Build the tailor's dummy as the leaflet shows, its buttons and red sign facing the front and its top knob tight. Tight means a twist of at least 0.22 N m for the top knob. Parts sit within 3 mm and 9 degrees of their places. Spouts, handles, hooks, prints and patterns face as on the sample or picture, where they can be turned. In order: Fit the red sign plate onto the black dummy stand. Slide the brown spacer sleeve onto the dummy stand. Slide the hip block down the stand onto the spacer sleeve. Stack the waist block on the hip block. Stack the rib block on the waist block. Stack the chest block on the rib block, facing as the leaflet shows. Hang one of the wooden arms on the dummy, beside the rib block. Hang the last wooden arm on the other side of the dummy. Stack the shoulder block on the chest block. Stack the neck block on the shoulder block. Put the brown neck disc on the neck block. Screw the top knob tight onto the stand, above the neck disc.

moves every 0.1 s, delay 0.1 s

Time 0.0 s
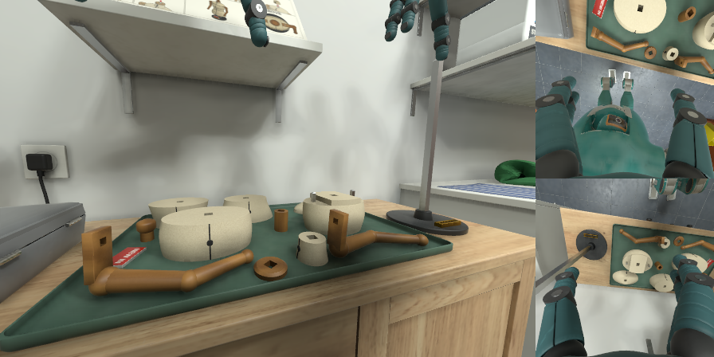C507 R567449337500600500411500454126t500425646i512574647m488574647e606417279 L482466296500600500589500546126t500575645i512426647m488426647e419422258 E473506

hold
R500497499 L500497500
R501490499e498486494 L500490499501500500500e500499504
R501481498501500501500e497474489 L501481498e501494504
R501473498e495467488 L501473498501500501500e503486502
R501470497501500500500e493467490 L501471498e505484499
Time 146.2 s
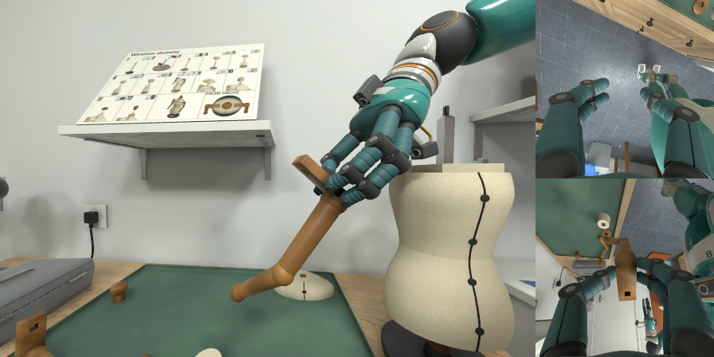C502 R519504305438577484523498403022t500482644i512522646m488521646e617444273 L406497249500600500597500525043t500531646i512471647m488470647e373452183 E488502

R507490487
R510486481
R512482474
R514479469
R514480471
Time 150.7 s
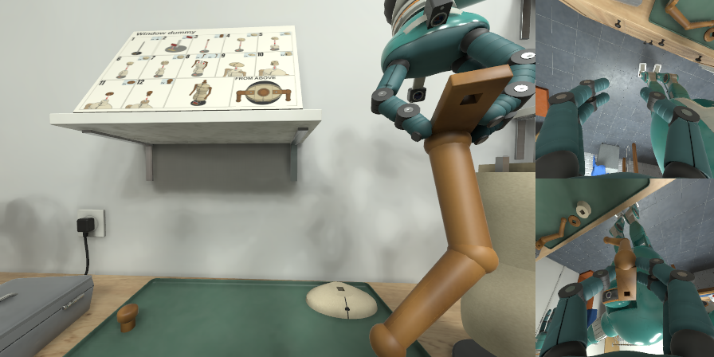C502 R542489295484589457592497460022t500482644i512521646m488521646e612439274 L406497249500600500597500525043t500531646i512471647m488470647e373452183 E488502

R514498509508468498500
R514498510508468499500
R514498510508468500500
R514498509508469501500e500499499
R515498509508469501500e504498495
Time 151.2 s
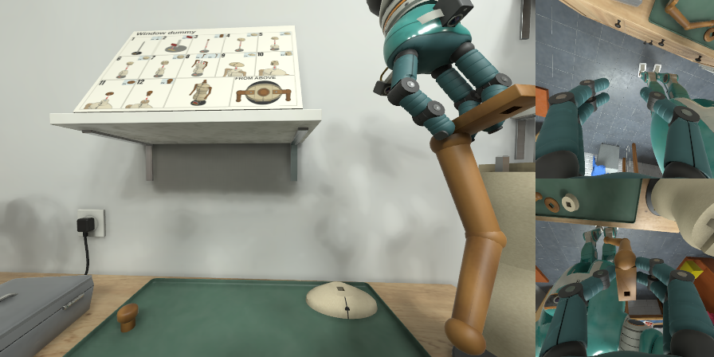C502 R550488300508595469598497518022t500482644i512521646m488521646e608439278 L406497249500600500597500525043t500531646i512471647m488470647e373452183 E488502

R515497509507468502500e507500494
R516499509506468503500e510502493
R516498510507468504500
R516497510507468505500
R516497509505469505500
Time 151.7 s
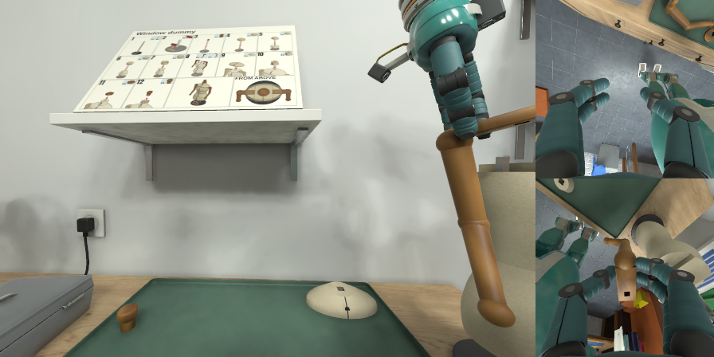C502 R558487306515598489572496569022t500482644i512521646m488521646e612440274 L406497249500600500597500525043t500531646i512471647m488470647e373452183 E488502

R516499509504469506500
R516499509504468507500
R515499509503469507500
R515500509502472506500
R512502508502478505500
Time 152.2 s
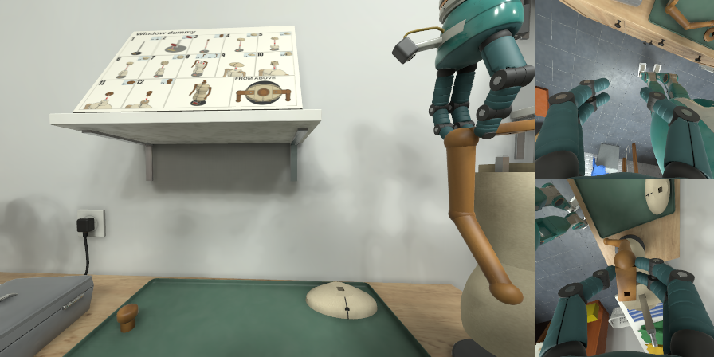C502 R567486312505600502524497597022t500482644i512521646m488521646e621444267 L406497249500600500597500525043t500531646i512471647m488470647e373452183 E488502

R508503506501484504500
R504504503500490502500
R502504501
R500502500500499500500
hold
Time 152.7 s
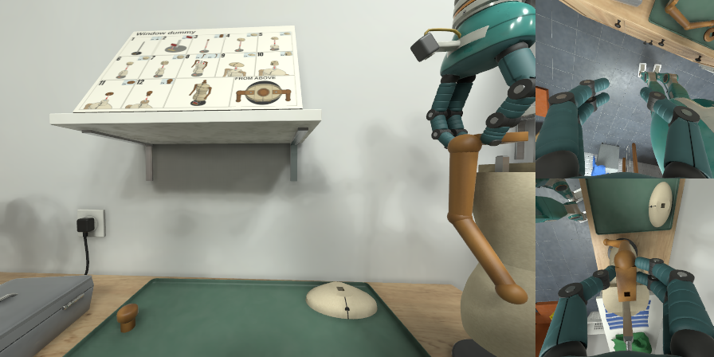C502 R570488314500600504503496600022t500482644i512521646m488521646e625447264 L406497249500600500597500525043t500531646i512471647m488470647e373452183 E488502

hold
R500500500
E498500
E481500
E452500
E419500
E398500
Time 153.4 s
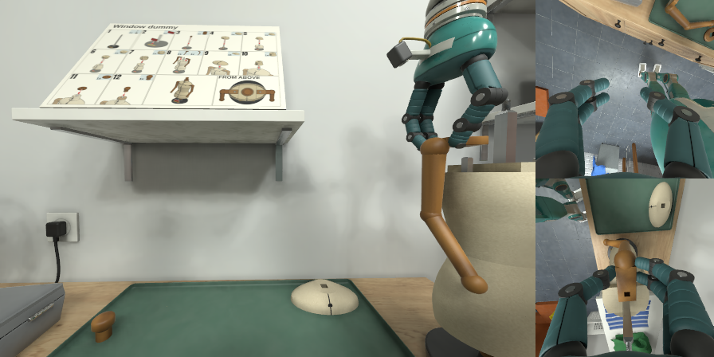C502 R560488321500600504492496600022t500482644i512521646m488521646e621447277 L404497238500600500594500535043t500531646i512471647m488470647e379452169 E481502

E395500
E413500
Rm500475489 E445500
hold
hold
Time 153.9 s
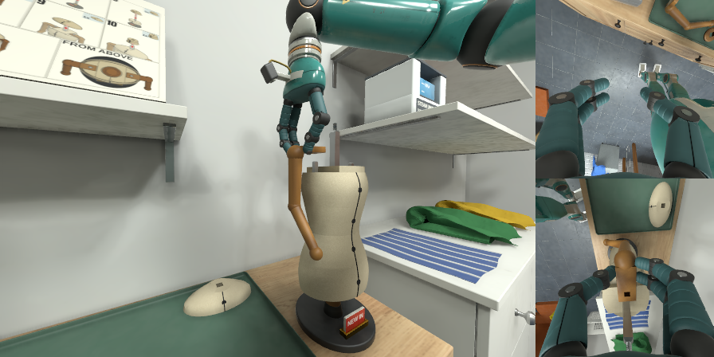C502 R513488338498600503448496585022t500482644i512521646m488521646e586447326 L410497194500600500568500573043t500531646i512471647m488470647e419452121 E455502

hold
hold
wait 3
R500502500500500501500
R500503499499500501500
R501504499499500501500
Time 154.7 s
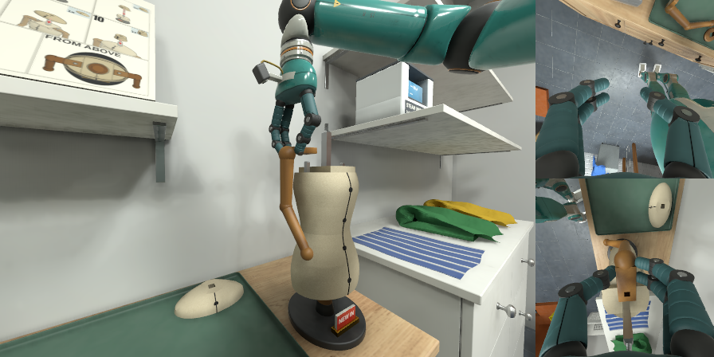C502 R512489338497600503447496585022t500482644i512521646m488521646e586447327 L411497193500600500567500574043t500531646i512471647m488470647e420452120 E454502

R501505499499500502500
R500505499499500502500
R500505500
R500506500499500500500
R500506500
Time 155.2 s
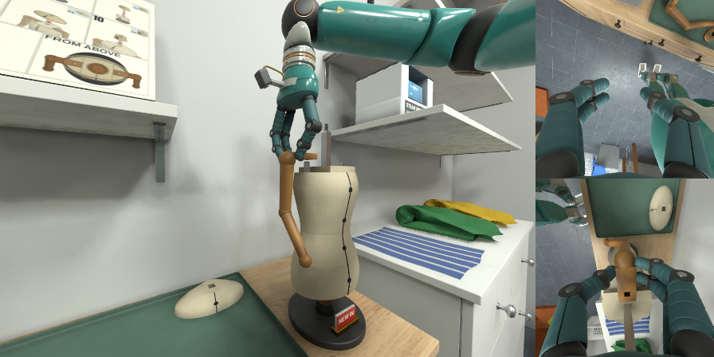C502 R512492337495600501447497585022t500482644i512521646m488521646e588448327 L411497193500600500567500574043t500531646i512471647m488470647e420452120 E454502

R500505500
R500505500
R500505500
R500505500
R500505500
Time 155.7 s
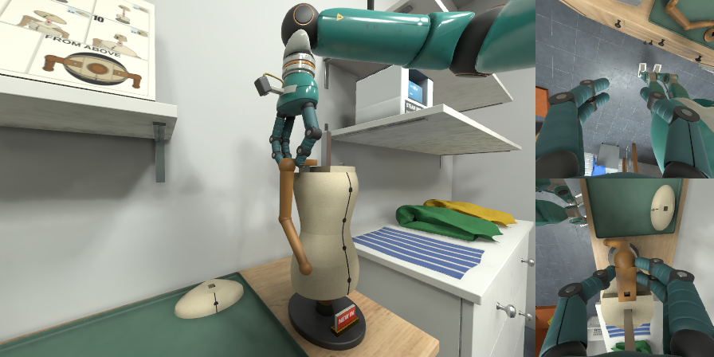C502 R512494337495600501447497585022t500482644i512521646m488521646e588449327 L411497193500600500567500574043t500531646i512471647m488470647e420452120 E454502

R500505500
R500505500e502497499
R500505500
R500504500
R500505500
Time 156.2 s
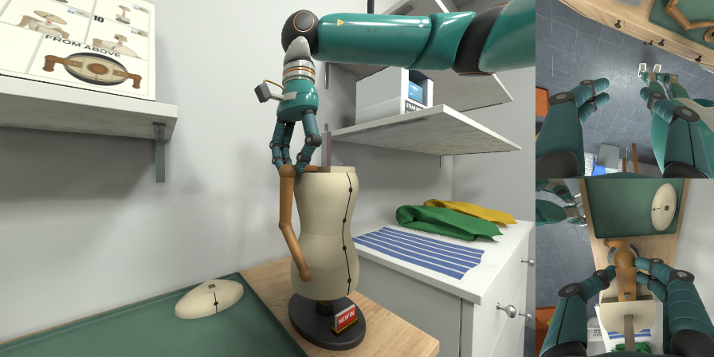C502 R512497337495600501447497585022t500482644i512521646m488521646e588448326 L411497193500600500567500574043t500531646i512471647m488470647e420452120 E454502

hold
hold
Rt500526488i500477491m500476490
Rt500513495i500489496m500488496
R501500500t500499500i500500501m500500501
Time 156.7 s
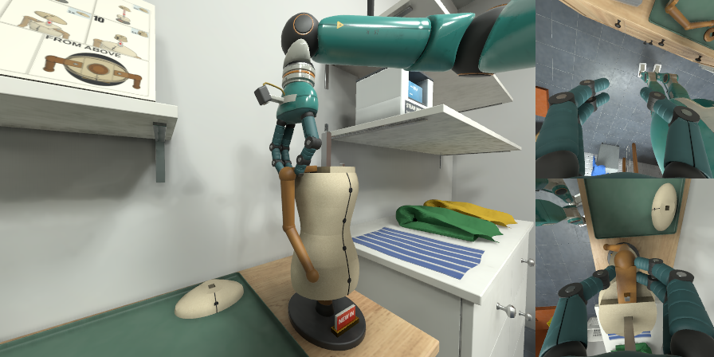C502 R512498337495600501447497585022t500482645i512520646m488520645e588449326 L411497193500600500567500574043t500531646i512471647m488470647e420452120 E454502

Rt500499500i500502500m500502500
Rt500498500i500503500m500503500
R500500500t500497500i500504500m500504500
Rt500491500i500508500m500508500
Rt500491500
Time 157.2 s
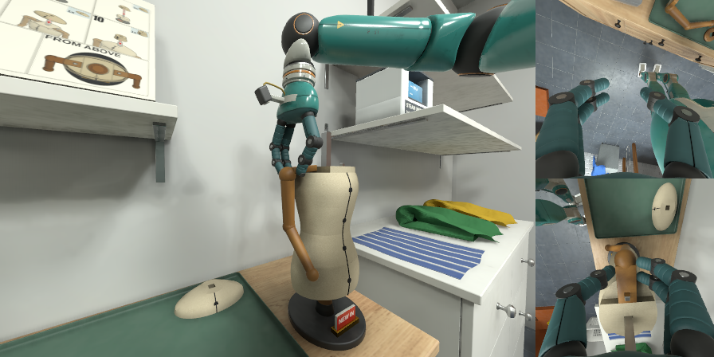C502 R512498337495600501447497585030t500478645i512524646m488524646e589449326 L411497193500600500567500574043t500531646i512471647m488470647e420452120 E454502

Ri500504500m500504500
hold
hold
R500497500
R499493500
R497485498500502500500
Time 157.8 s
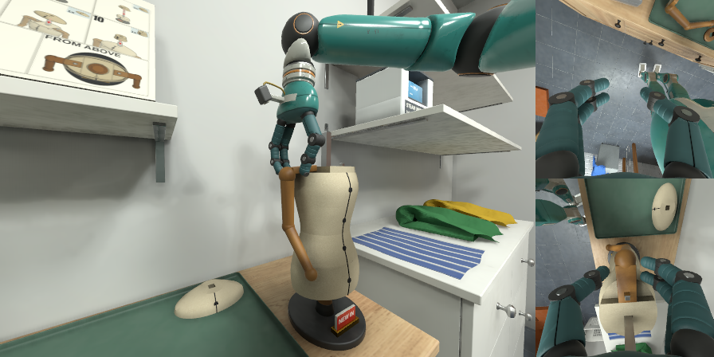C502 R512497337495600501447497585043t500470645i512530646m488530646e588449326 L411497193500600500567500574043t500531646i512471647m488470647e420452120 E454502

R495478494500505500500
R489474486501512500500
R481474478501519500500
R474479471500526500500
R469487466499531500500e467482502
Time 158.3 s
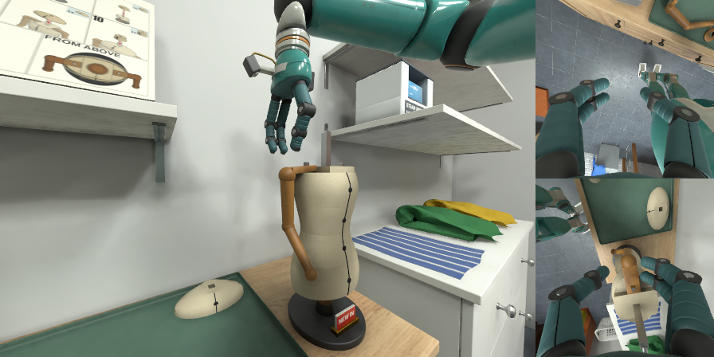C502 R507486332495600503463496593043t500469645i512530646m488530646e583445327 L411497193500600500567500574043t500531646i512471647m488470647e420452120 E454502

R467500464500533499500
R467511465500533499500
R467520466500533500500
R466526467500533500500
R466529468499532500500e457493497
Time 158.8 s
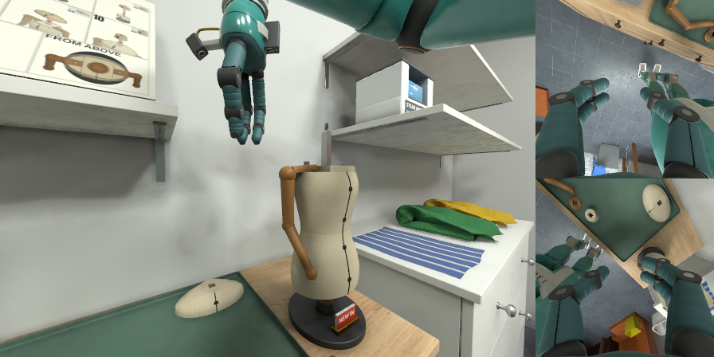C502 R490487313498600505520495598043t500469645i512530646m488530646e563437328 L411497193500600500567500574043t500531646i512471647m488470647e420452120 E454502

R466529468499532500500e455494494
R465529469500533500500e453495491
R464530470500533500500e451499490
R464530472500534501500e452501487
R464531473499534501500e453504485
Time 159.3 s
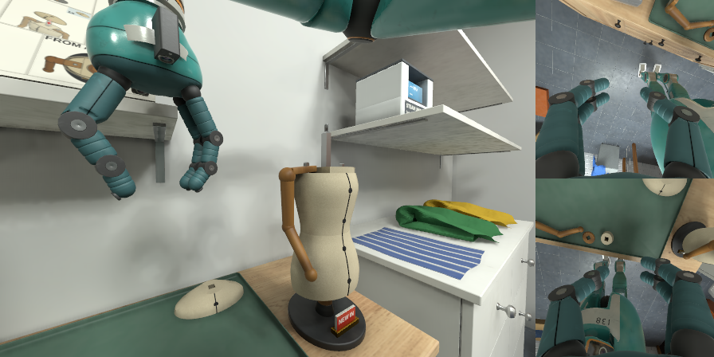C502 R471503296503600505572495569043t500469645i512530646m488530646e537435324 L411497193500600500567500574043t500531646i512471647m488470647e420452120 E454502

R464530474499534500500
R464532475499534500500
R463532476500535500500
R463532476500535500500
R463531476499534500500
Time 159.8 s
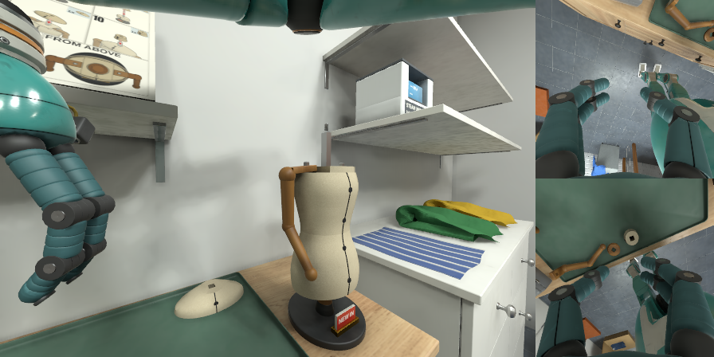C502 R452520282505600502599494513043t500469645i512530646m488530646e512439314 L411497193500600500567500574043t500531646i512471647m488470647e420452120 E454502

R464532475499534501500
R465533476500534501500
R466533476500534501500
R466534476499535501500
R467535476499535501500
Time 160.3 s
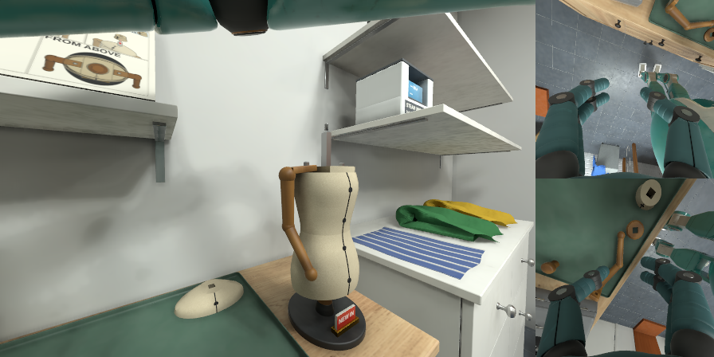C502 R433538269505600498588494452043t500469645i512530646m488530646e492451299 L411497193500600500567500574043t500531646i512471647m488470647e420452120 E454502

R468535477499534500500
R469534477500532500500
R474531481500526501500
R480525486500520501500
R488518493500512501500
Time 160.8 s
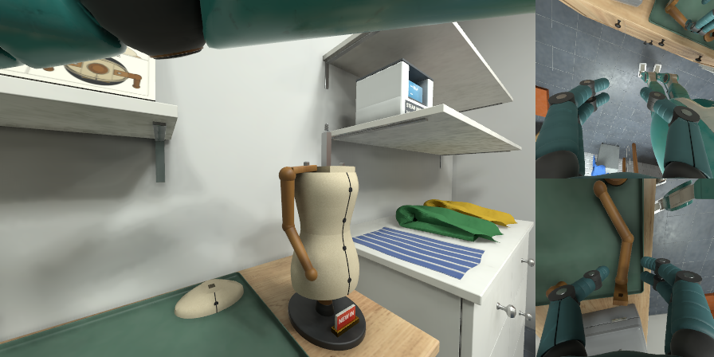C502 R416556256503600495546494411043t500469645i512530646m488530646e480468282 L411497193500600500567500574043t500531646i512471647m488470647e420452120 E454502

R495511496500506501500
R498505499
hold
hold
hold
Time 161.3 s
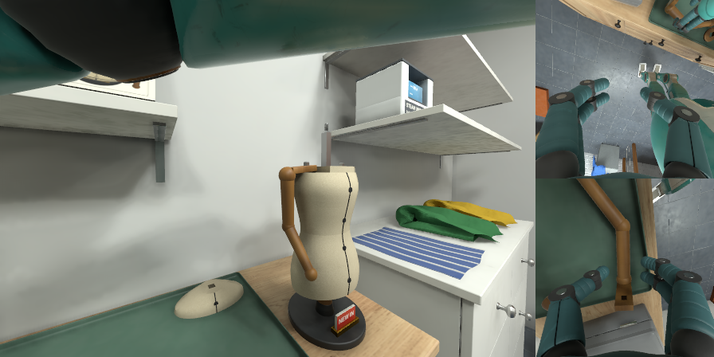C502 R413561254501600494535494406043t500469645i512530646m488530646e478474278 L411497193500600500567500574043t500531646i512471647m488470647e420452120 E454502

hold
hold
R500499500
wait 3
R501503500t500504500i500496500m500496500
R500507501
R500514501t500500501i500500501m500501500
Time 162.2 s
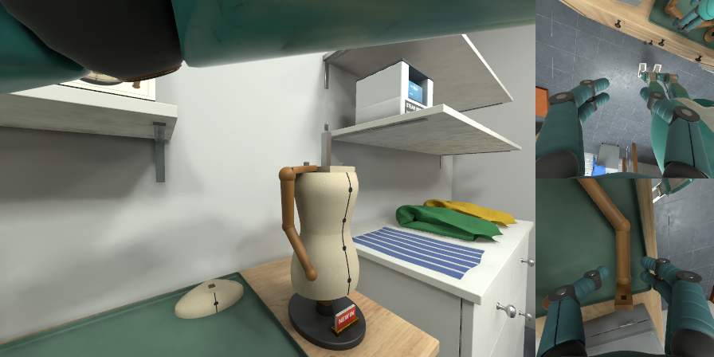C502 R413562254501600494535494406040t500471645i512528646m488528646e478475278 L411497193500600500567500574043t500531646i512471647m488470647e420452120 E454502

R500519501500501500500t500506499i500495499m500495499
R500519500t500501500i500498500m500498500
R500517500t500507499i500494499m500495500
R499511501t500499501i500500501m500500501
R500506500
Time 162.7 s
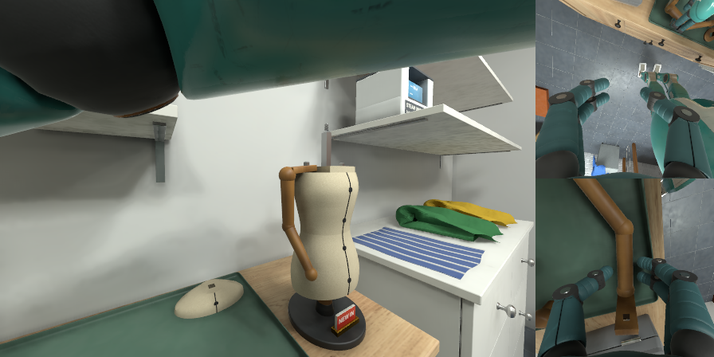C502 R413570254501600494534494406032t500475645i512524646m488525646e478481277 L411497193500600500567500574043t500531646i512471647m488470647e420452120 E454502

hold
Ri500501500
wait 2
Rt500506500i500494500m500495500
Ri500495500
Rt500506500i500495500m500495500
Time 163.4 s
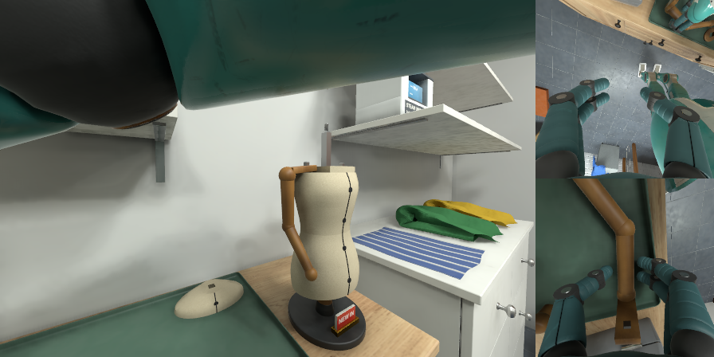C502 R413572254501600494534494406029t500477646i512523647m488523647e478482276 L411497193500600500567500574043t500531646i512471647m488470647e420452120 E454502

Rt500506500i500494500m500495500
Rt500506500m500495500
Rt500501500i500499500m500495500
Rt500512495i500490496m500491497
R500501500t500524488i500481492m500483493
Rt500533481i500474488m500476488
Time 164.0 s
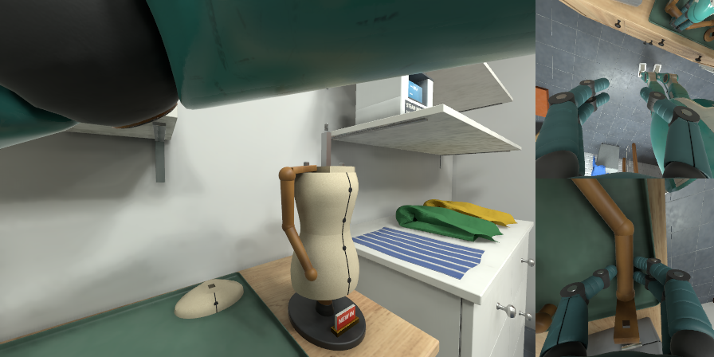C502 R413571254501600494534494406020t500481646i512519647m488518647e478482276 L411497193500600500567500574043t500531646i512471647m488470647e420452120 E454502

hold
Rm500475489
hold
Rt500530483i500474488
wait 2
R500497500 L500500504499498498500t500502500i500497500m500498500
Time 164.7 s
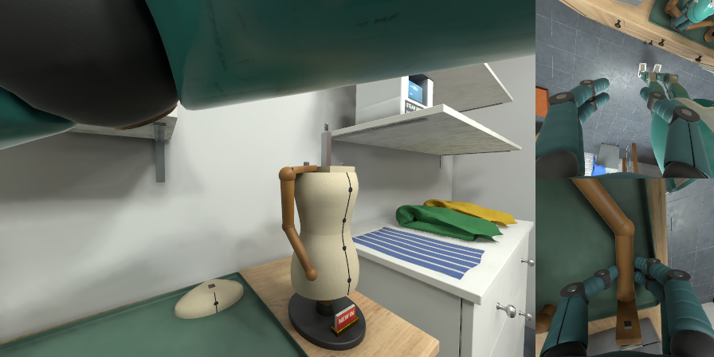C502 R413572254501600494534494406017t500483645i512518646m488518646e478482276 L411497193500600500567500574043t500531646i512471647m488470647e420452120 E454502

R500493500 L500500509497495496500
R501485501499500501500 L500501518494491493500t500502500m500498500
R505477500499500503500 L499501526492487489500
R509467501498501506500e509456521 L499501534490483485500
R514460501498501508500 L499501540489480482500
